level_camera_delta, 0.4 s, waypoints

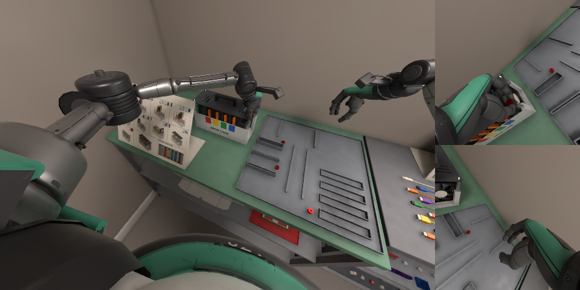R 433 335 418, 1 100 -1, 2 1 100, 28, tips 15 25 124, 24 68 125, 7 68 125, -10 40 66, -21 39 60. L 139 387 488, -1 100 0, -53 -1 -85, 10, tips 17 -32 124, 24 -56 126, 7 -57 125, -10 -40 63, -21 -39 57. Base. Head 17 49. Camera 570, -1 77 64, 100 1 0

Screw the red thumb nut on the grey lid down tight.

R500500499t500500500i500499500m500500500r500500500l500500500 L500499500499585499490t499490497i498509497m500507497r500500495l500499496 B500500500 E500499
